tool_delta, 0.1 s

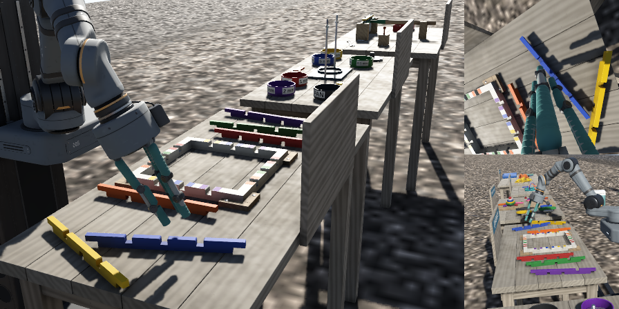R -113 423 824, 44 90 -6, -13 0 -99, 32. Base. Camera 492, -1 36 93, 100 2 0

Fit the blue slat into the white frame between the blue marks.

R505512498499501500500 B500500500
